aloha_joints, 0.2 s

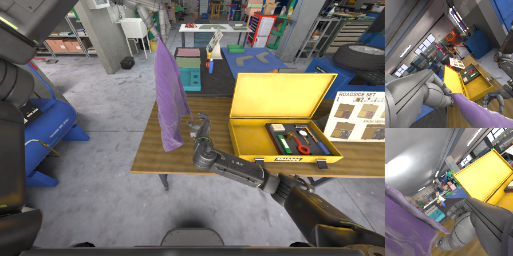R joints 37 24 -67 115 -36 -77 153, 551 -10 1026, 79 59 -19, 61 -78 10, 50, tips 13 8 104, 18 71 105, 3 70 105, -11 71 102, -23 73 92. L joints 113 31 -79 62 133 -79 -40, 562 82 1321, 4 -26 -97, -15 95 -26, 0, tips 9 -33 106, 15 -42 105, 2 -40 106, -10 -38 102, -23 -40 92. Torso joints 752. Base. Head 0 48. Camera 133 0 1421, 67 0 -74, 0 -100 0
[1.970, 0.537, -1.386, 1.076, 2.325, -1.387, -0.702, 0.00, 0.009, -0.033, 0.106, 0.015, -0.042, 0.105, 0.002, -0.040, 0.106, -0.010, -0.038, 0.102, -0.023, -0.040, 0.092, 0.649, 0.425, -1.175, 2.010, -0.633, -1.342, 2.667, 0.62, 0.013, 0.008, 0.104, 0.018, 0.071, 0.105, 0.003, 0.070, 0.105, -0.011, 0.071, 0.102, -0.023, 0.073, 0.092, 0.752, 0.000, 0.000, 0.000, -0.001, 0.830]

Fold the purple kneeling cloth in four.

[1.970, 0.537, -1.386, 1.077, 2.326, -1.387, -0.701, 0.00, 0.015, -0.056, 0.096, 0.017, -0.029, 0.100, 0.004, -0.033, 0.102, -0.010, -0.039, 0.102, -0.023, -0.040, 0.091, 0.616, 0.326, -1.101, 1.885, -0.665, -1.254, 2.629, 0.62, 0.013, 0.007, 0.104, 0.018, 0.071, 0.105, 0.004, 0.071, 0.105, -0.010, 0.071, 0.102, -0.023, 0.073, 0.092, 0.753, 0.000, 0.000, 0.000, -0.001, 0.830]
